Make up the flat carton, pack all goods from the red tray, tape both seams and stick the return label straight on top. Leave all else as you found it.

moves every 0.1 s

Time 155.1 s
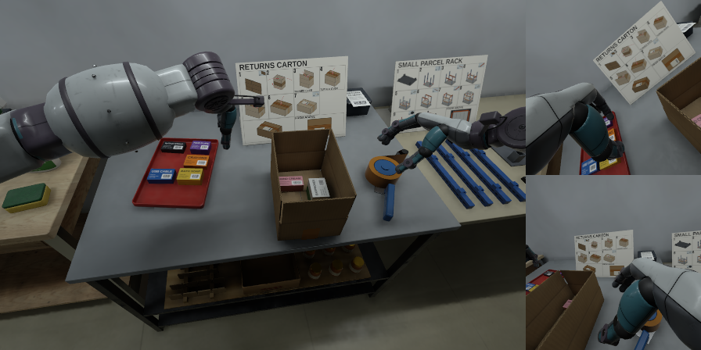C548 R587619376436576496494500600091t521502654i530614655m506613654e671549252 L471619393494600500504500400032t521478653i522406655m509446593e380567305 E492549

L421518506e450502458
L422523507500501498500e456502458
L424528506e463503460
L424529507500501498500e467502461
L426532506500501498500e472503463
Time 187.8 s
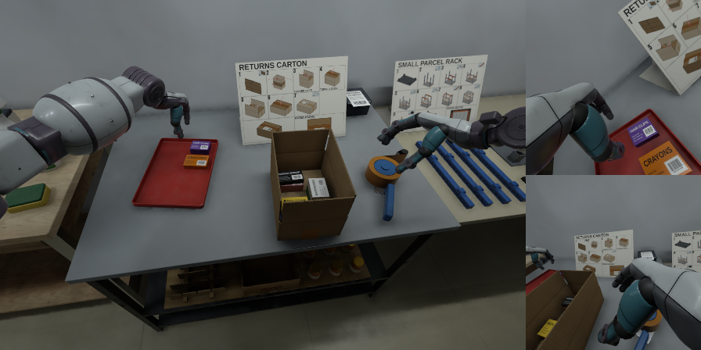C548 R587619376436576496494500600091t521502654i530614655m506613654e671549252 L430645435500600500490500400034t521480653i521404654m508446593e383576304 E492549

hold
L514510499
L527520499500501500500
L532527498500502500500
L523526499
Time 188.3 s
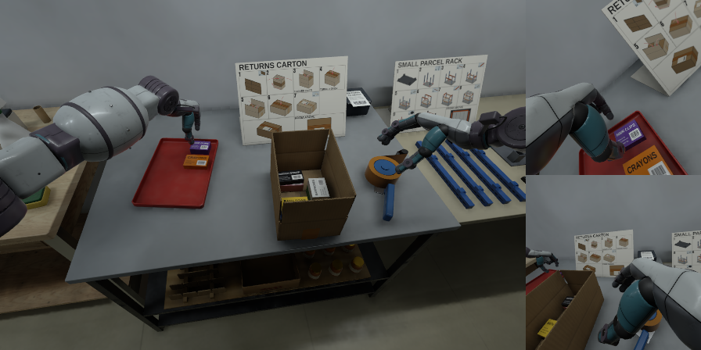C548 R587619376436576496494500600091t521502654i530614655m506613654e671549251 L440652435500600500489500401034t521480653i521404654m508446593e387580306 E492549

L513524499
L505521500
L501517500
L500514500e503503501
L500508500
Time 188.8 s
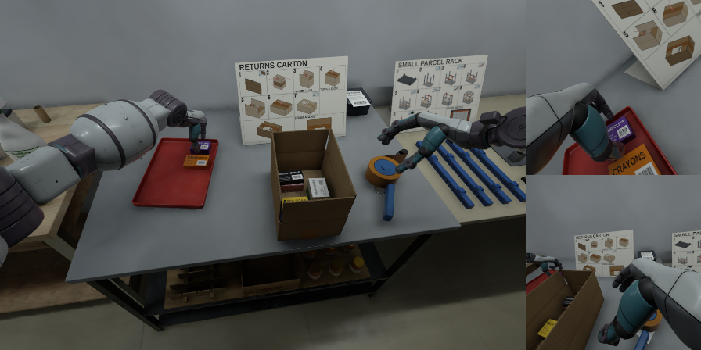C548 R587619376436576496494500600091t521502654i530614655m506613654e671549252 L442662435500600500489500401034t521480653i521404654m508446593e391584306 E492549

L500503500
hold
hold
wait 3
L499499500
hold
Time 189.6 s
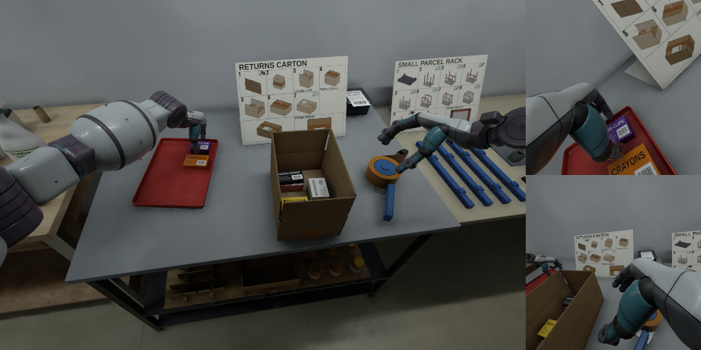C548 R587619376436576496494500600091t521502654i530614655m506613654e671549251 L442662435500600500489500401034t521480653i521404654m508446593e391584306 E492549

hold
hold
L501503499500500505500t500498500i500502500
L502506499501500509500t500495500i500505500
L503507499501500508500
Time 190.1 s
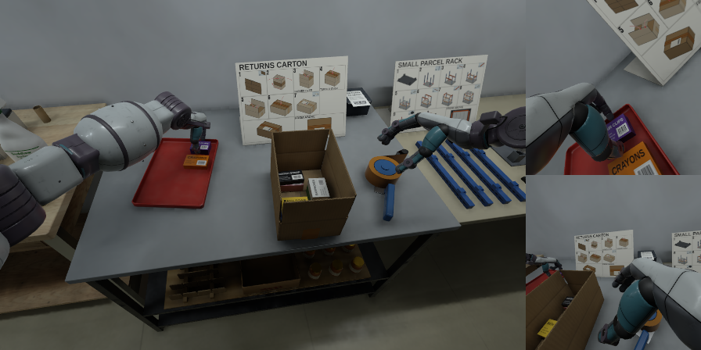C548 R587619376436576496494500600091t521502654i530614655m506613654e671549252 L442663434493600501489500401030t521477653i522407655m508446593e392584307 E492549

L501506500t500496500i500505500
Lt500496500i501505500
Lt500501500i500501500
Lt500496499i500505499m500500499
Lt501490498i501510498m500500496
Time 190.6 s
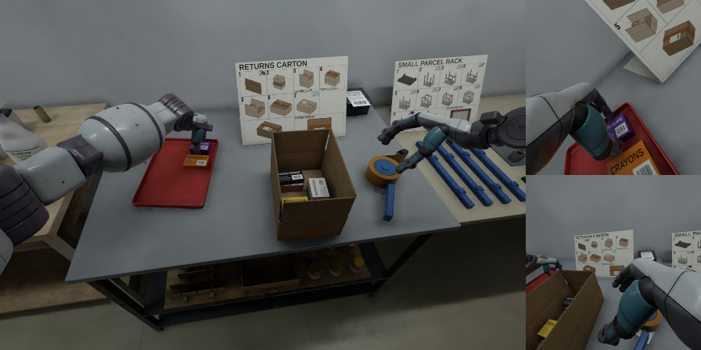C548 R587619376436576496494500600091t521502654i530614655m506613654e671549252 L442664434491600501489500401026t521475653i522410654m508446592e393584307 E492549

L501500500t501486498i502513498
L501493500t501487498m500500496
L501484499t501486498i502513498m500500496
L502469499m500500496
L506458496m500500496e488481501
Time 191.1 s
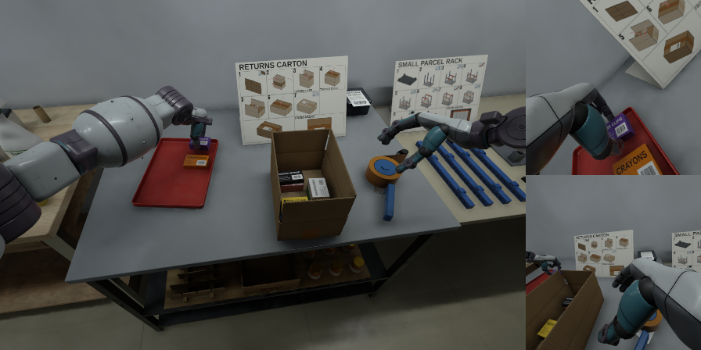C548 R587619376436576496494500600091t521502654i530614655m506613654e671549251 L443656434491600501489500401024t522473653i522411655m509446585e391582307 E492549

L519448489500499500500m500500496e488478502
L534444481500498500500e491478503
L546442474499497500500m500500496e496480505
L549442472499497500500e501480508
L553447471499497500500e507482511
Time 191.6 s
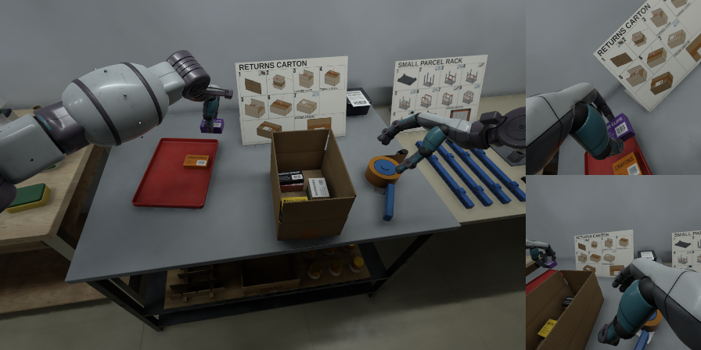C548 R587619376436576496494500600091t521502654i530614655m506613654e671549252 L461628423491600502493501400024t522473653i522411655m509446579e387572308 E492549

L555453470499497500500m500499499e513484513
L557462468499497500500e519487515
L560470467499496500500e524490516
L564480465499496500500e530495518
L567488463499496500500e536500518
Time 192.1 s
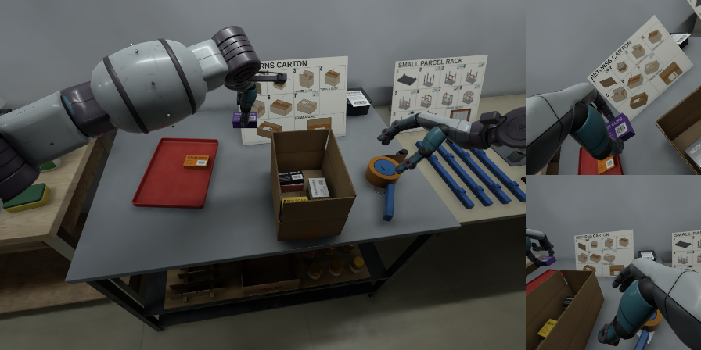C548 R587619376436576496494500600091t521502654i530614655m506613654e671549252 L491611406492600501499501400025t522473653i522411655m509445579e396566315 E492549

L568496462499496501500e541503518
L566501463499496501500e545505517
L558511467499497500500e542510513
L548520473499497500500e536514508
L531535483e525520502
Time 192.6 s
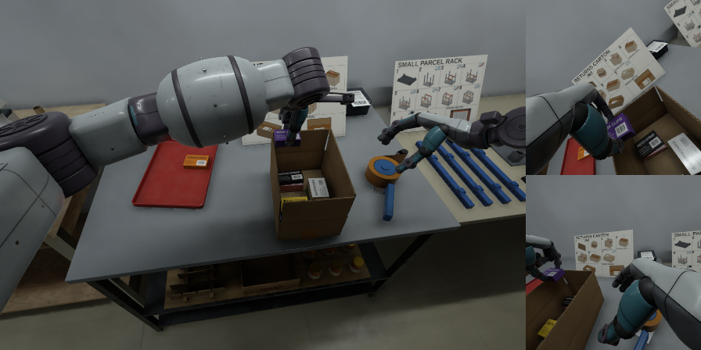C548 R587619376436576496494500600091t521502654i530614655m506613654e671549252 L520616390491600500506500400025t522473653i522411655m509445579e415570322 E492549

L517547490e515524497
L506556496e507527493
L501556499e504527491
L500550500e502524491
L500540500e502519493
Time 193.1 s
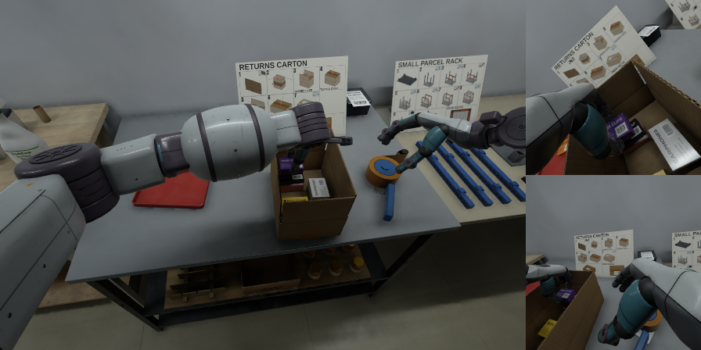C548 R587619376436577496494500600091t521502654i530614655m506613654e671549251 L523642388491600499506500400025t522473653i522411655m509445579e421583319 E492549

L500530500e502514495
L500524499e502511496
L500512500
L500504500
hold
hold
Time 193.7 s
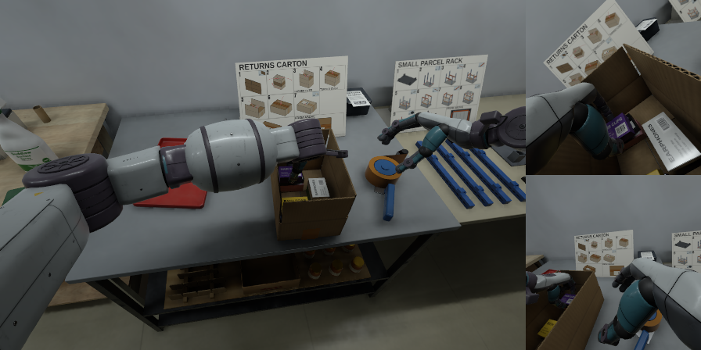C548 R587619376436576496494500600091t521502654i530614655m506613654e671549252 L523650388491600499506500400025t522473653i522411655m509445579e421587318 E492549

Lt501493499i501507499
L500499500t500501500i500501500
Li500499500
L500499500
L500499500t500500499i500499500
L500496500t500501500i500499500
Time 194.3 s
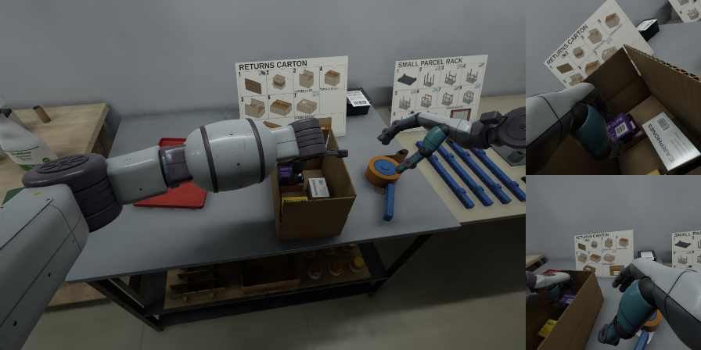C548 R587619376436576496494500600091t521502654i530614655m506613654e671549252 L523650388491600499506500400028t521475653i522408655m509445579e421587318 E492549

L500484500t500505500i499495500m500500501
L500469500t500507500i499493500m500501507
L500449501i499495500m500500507e497475509
L497437501t500503500m500500507e495468511
L487436504m500500507e487467508
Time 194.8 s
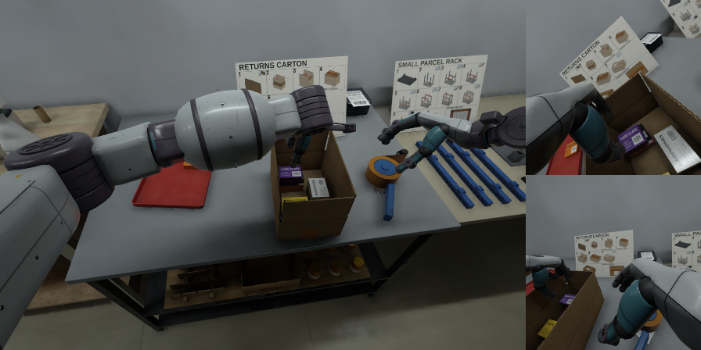C548 R587619376436576496494500600091t521502654i530614655m506613654e671549252 L522628388492600500506500400038t521482653i521402655m509445587e419579321 E492549

L473449507m500501506e477474502
L452467515500501499500m500500504e461481493
L435483520t500499500m500500502e449488485
L423497523499501499500e443494477
L420502524499502498500e444497473
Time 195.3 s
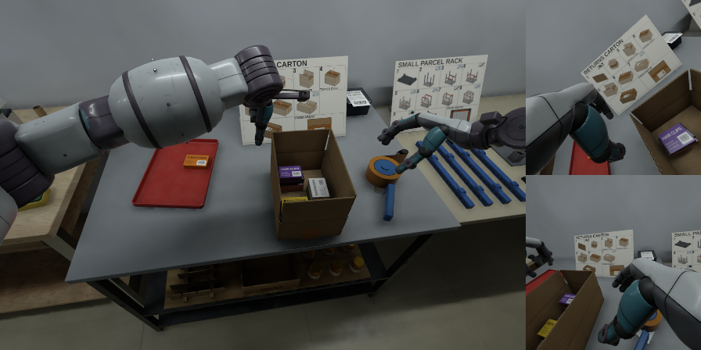C548 R587619376436576496494500600091t521502654i530614655m506613654e671549252 L494616397493600500504500400037t521482653i521402655m509446593e399570316 E492549

L421508524500502498500e447499471
L424516522500502498500e453502470
L428523522500503498500e460505471
L429527522500503498500e465506471
L431537520500503498500e471510473
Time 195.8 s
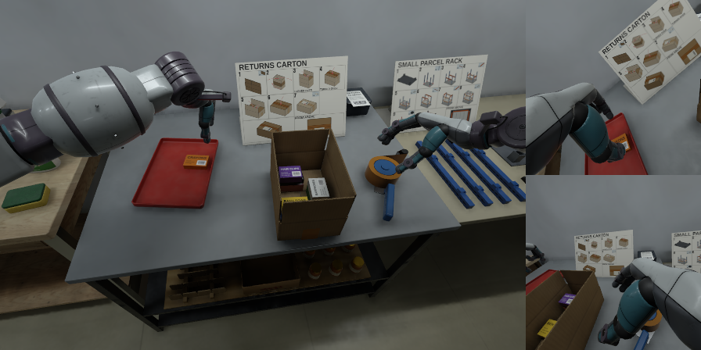C548 R587619376436576496494500600091t521502654i530614655m506613654e671549252 L456626408496600499499499400037t521482653i521402655m509446593e377571301 E492549

L434541519500503497500e476511475
L435544519501503497500e481511478
L440542518501503497500
L461528511
L485512504
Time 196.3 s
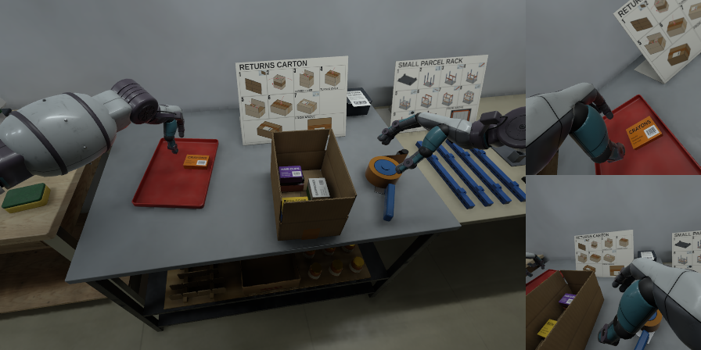C548 R588619376436577496494500600091t521502654i530614655m506613654e671549251 L429644416500600500494500400037t521482653i521402655m509446593e369576292 E492549

hold
hold
L502500500
hold
hold
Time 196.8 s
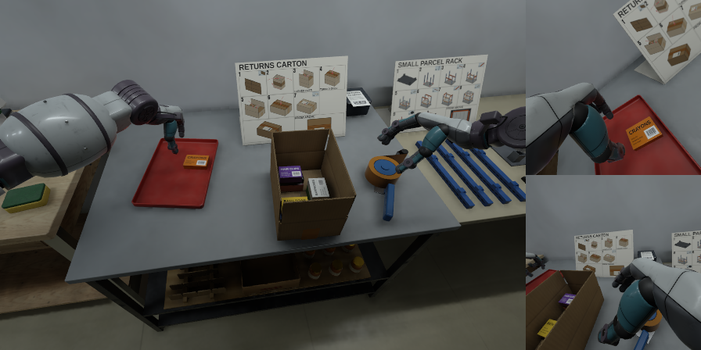C548 R587619376436576496494500600091t521502654i530614655m506613654e671549251 L429644416500600500494500400037t521482653i521402655m509446593e368576292 E492549

hold
L501500500
hold
hold
hold
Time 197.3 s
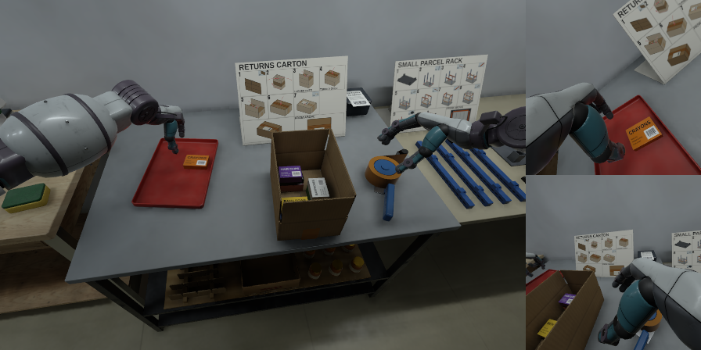C548 R587619376436576496494500600091t521502654i530614655m506613654e671549252 L430644416500600500494500400037t521482653i521402655m509446593e368576292 E492549

L512515500t500504500i500497500
L524529500t500505500i500495500
L529538499t500505500
L523534500e516515507
L513530500
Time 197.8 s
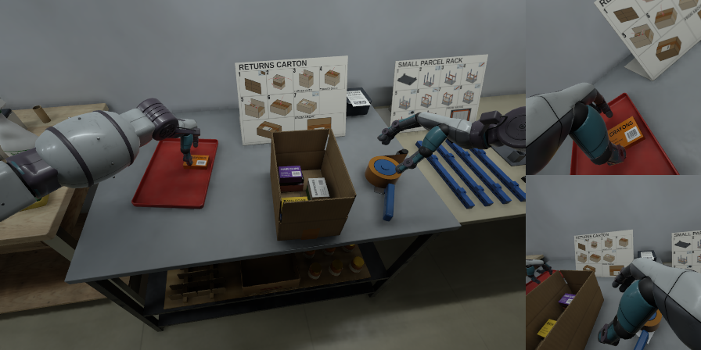C548 R587619376436576496494500600091t521502654i530614655m506613654e671549251 L440659416500600500494500400045t521487653i521397655m509446593e375583294 E492549

L506525500500501500500
L500520499
L500516499
L500510500
hold
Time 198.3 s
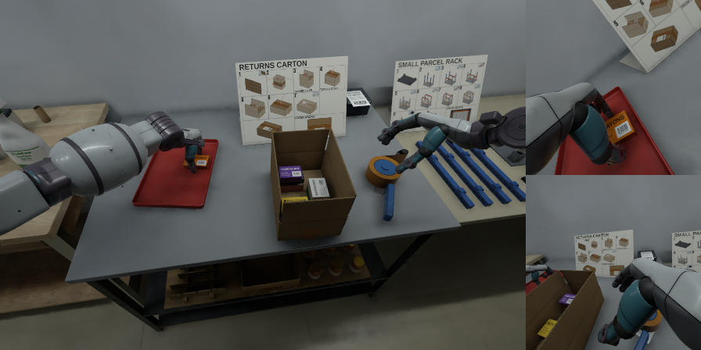C548 R587619376436576496494500600091t521502654i530614655m506613654e671549252 L440667416500600500494500400045t521487653i521397655m509446593e378587295 E492549

hold
hold
hold
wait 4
L501499499501500505500t500495500i500503500
L501499499501500509500t500494500i500505500
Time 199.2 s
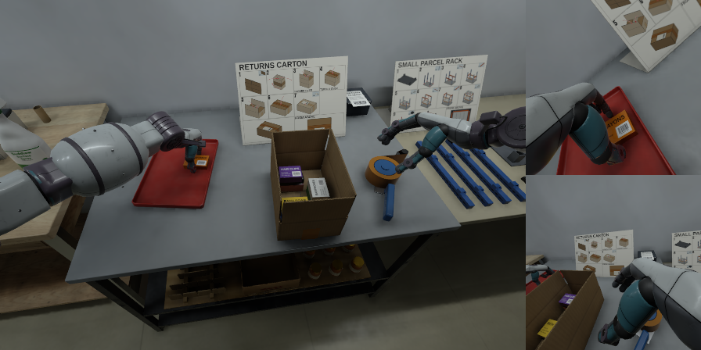C548 R587619376436576496494500600091t521502654i530614655m506613654e671549252 L440666416496600500494500400042t521485653i521399655m509446593e378587295 E492549

L502499500501500507500t500494500
Lt500496500i500505500
L500500500500500501500t500496500i500505500
Li500505500
Lt500497500i501505500
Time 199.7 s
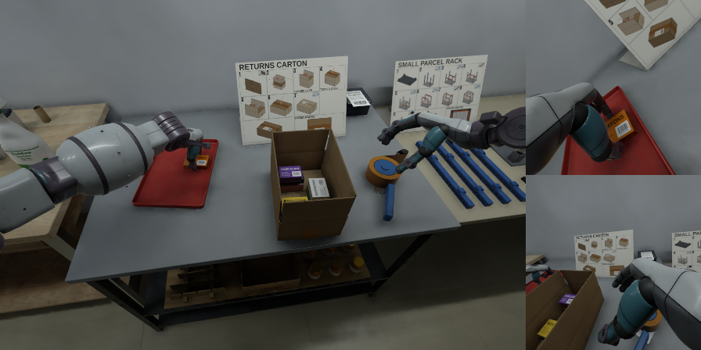C548 R587619376436576496494500600091t521502654i530614655m506613654e671549252 L440666416491600501494500400033t521479653i521406655m509446593e379587296 E492549

Lt500501500i500502500
Lt501495499i501506499m500500499
Lt501489498i501511498m500501496
L500499500t501485498i502513498
L500493500m500500496
L500484500t501485498i502514498m500500496
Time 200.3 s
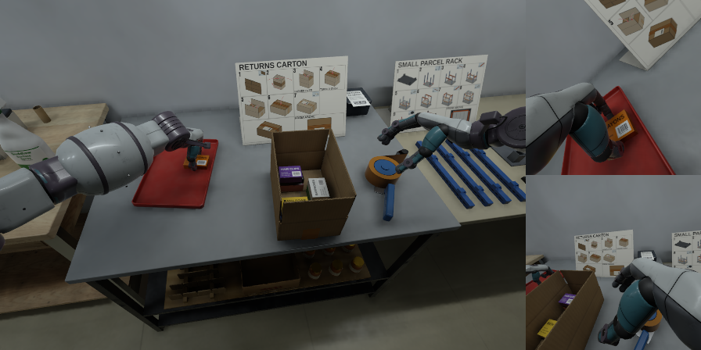C548 R587619376436576496494500600091t521502654i530614655m506613654e671549251 L441666416491600501494500400030t522478653i522408654m509446588e379586296 E492549

L502469499m500500496e493485502
L508457495m500500496e491480503
L523447485499499500500e493479504
L539446475498498500500t501486498m500500496e497482506
L549444469498498500500e502483510
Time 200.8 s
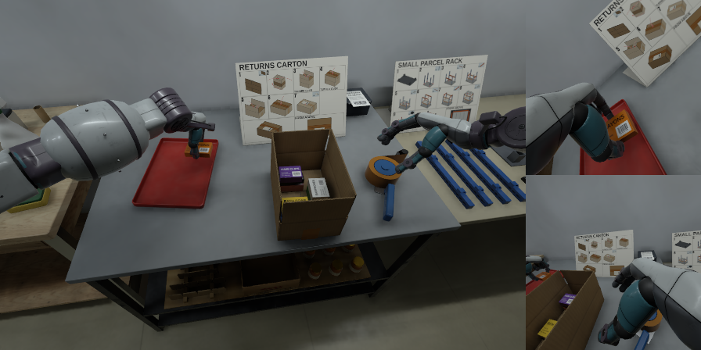C548 R587619376436576496494500600091t521502654i530614655m506613654e671549252 L449644411492600501495500400030t522478653i522408655m509446582e376578297 E492549

L554446466498498500500e507484514
L556448464498498500500m500499498e513484517
L557453463497498500500e519486520
L559461462497497500500e525489522
L561470461497497501500e531493524
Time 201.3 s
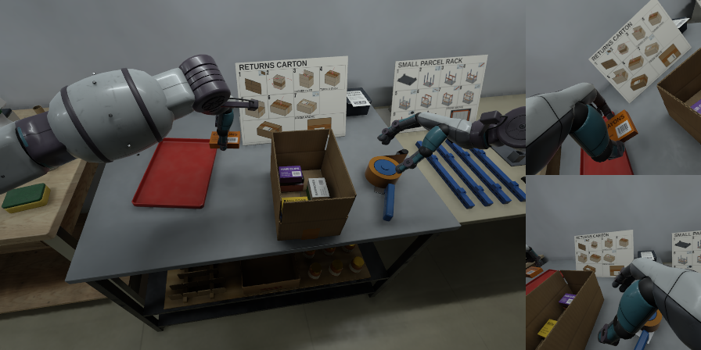C548 R587619376436576496494500600091t521502654i530614655m506613654e671549252 L476619393492600498499498400031t522478653i522408655m509445579e382571305 E492549

L564478460497498501500e537497525
L565485459497498500500e542501525
L567493457498497500500e547504524
L566499457498497500500e552507523
L560508461498498500500e550511518
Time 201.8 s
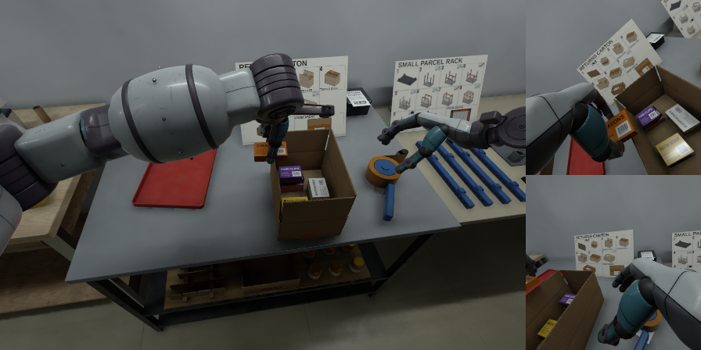C548 R587619376436576496494500600091t521502654i530614655m506613654e671549252 L509612371492600495504495400031t522478653i522408655m509445579e403572317 E492549

L550519468498498501500e544516512
L534533478e531520504
L520546487499499500500e517524496
L507557495e506528491
L502558499e501528489
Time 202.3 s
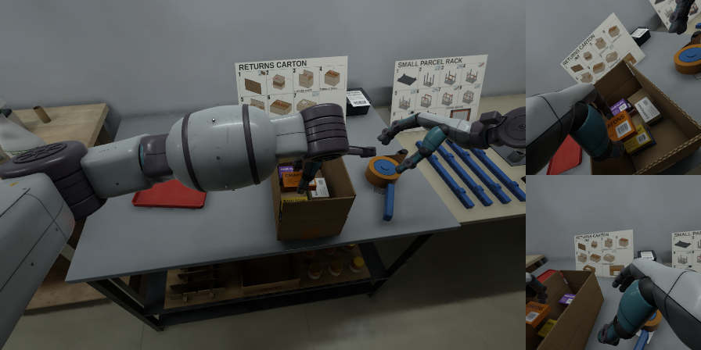C548 R587619376436576496494500600091t521502654i530614655m506613654e671549252 L524631361491599493506493400031t522478653i522408655m509445579e416583318 E492549

L500552500e499524489
L500542500e499519491
L500531500e499513493
L499524499
L499512500
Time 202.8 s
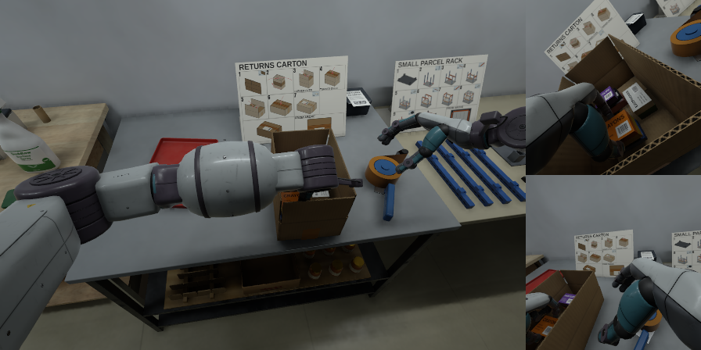C548 R587619376436576496494500600091t521502654i530614655m506613654e671549251 L524651361492599493506493400031t522478653i522408655m509445579e417592314 E492549

L499505500
hold
hold
Lt501489499i501511499m500499500
L500501500t500496500i500504500
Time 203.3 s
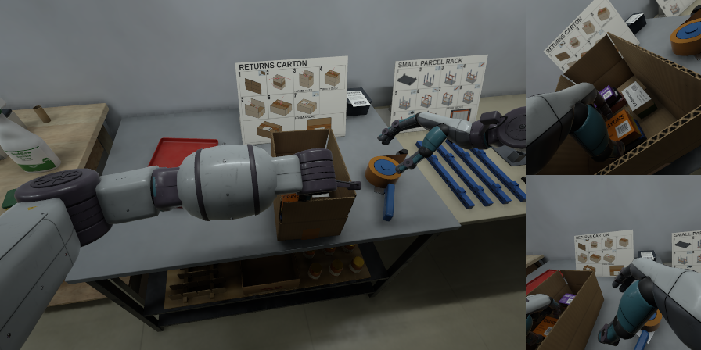C548 R587619376436576496494500600091t521502654i530614655m506613654e671549252 L524652361492599493506494400031t522478653i522407655m509445579e417592314 E492549

L500500500t500501500i500499500m500501500
Lm500501500
L500499500t500501500
L500496500i500499500
L500484500t500503500i500497500
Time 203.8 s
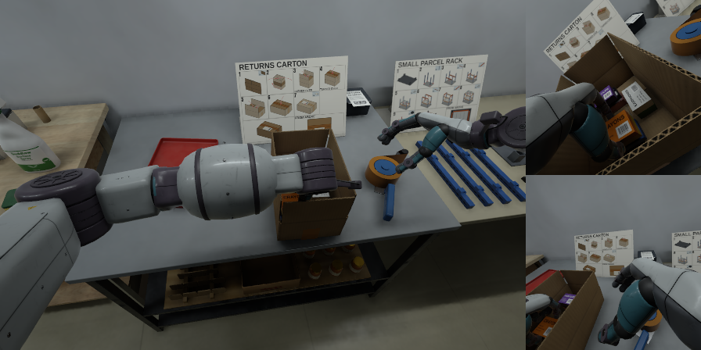C548 R587619376436576496494500600091t521502654i530614655m506613654e671549251 L525651361492599493506493400034t521480653i522405655m509445579e417592314 E492549

L500469500t500507500i500492500m500500504
L500449500t500505500i500494500m500500507e498476511
L499437501499501500500m500500507e498468513
L495434506500505500500m500500508e492465512
L490443513500510499500m500500507e484468507
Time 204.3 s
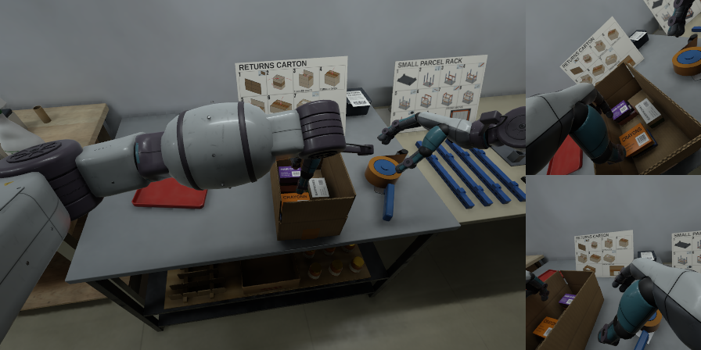C548 R587619376436576496494500600091t521502654i530614655m506613654e671549252 L523624362492599494502494400042t522485653i522399655m509446589e415581319 E492549

L481459523500518498500e469473499
L474472534500526497500e458478491
L469485538500532496500e452484484
L470491537501535495500e455489482
L475494530502536495500
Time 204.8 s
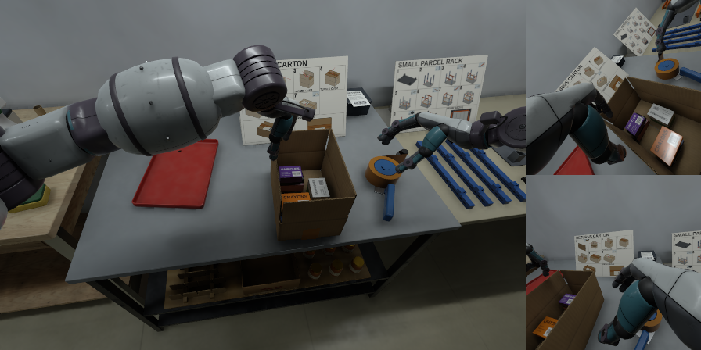C548 R588619376436576496494500600091t521502654i530614655m506613654e671549251 L511612379495600498453496412043t521485653i522399655m509446592e396570314 E492549

L481497523502536494500
L486499518501536494500
L488501514501535494500
L490502512501535495500
L491502512501536495500
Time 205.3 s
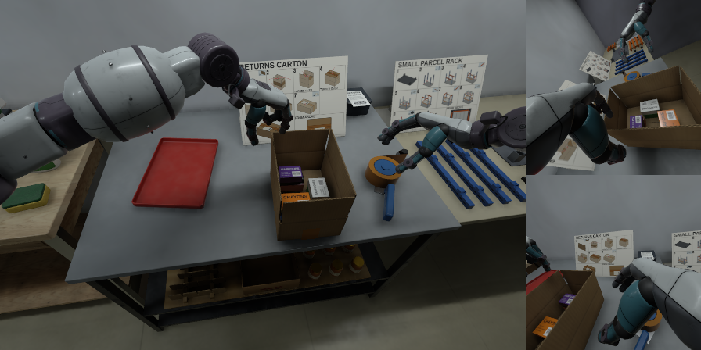C548 R588619376436576496494500600091t521502654i530614655m506613654e671549252 L505612387503600502410503457043t521485653i522399655m509446592e388569310 E492549

L492501512501536495500
L492501511500534495500
L495501507500522496500
hold
hold
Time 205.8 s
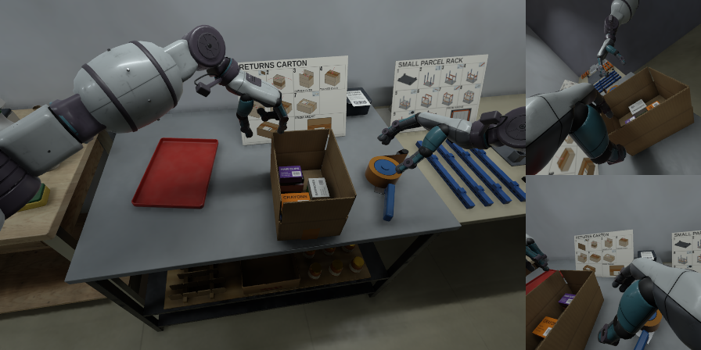C548 R587619376436576496494500600091t521502654i530614655m506613654e671549251 L502612390510600501401510494043t521485653i522399655m509446592e393573312 E492549

hold
hold
hold
hold
L500502500500501501500
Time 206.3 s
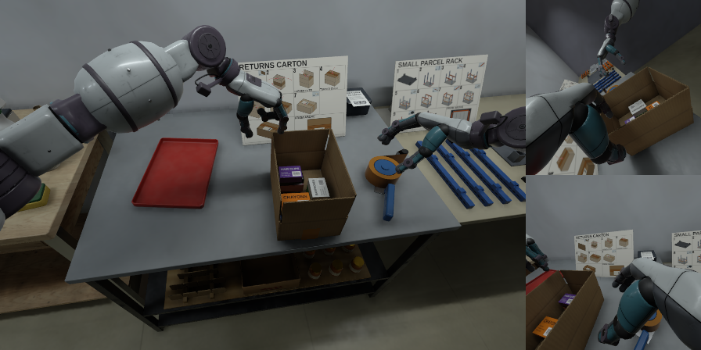C548 R587619376436576496494500600091t521502654i530614655m506613654e671549251 L502612390509600501401509494043t521485653i522399655m509446592e393573312 E492549

hold
L500501500500500500500
L500500500
L500500500
Lt500501500i500499500m500500501
Lt500507501i501491501m499499514
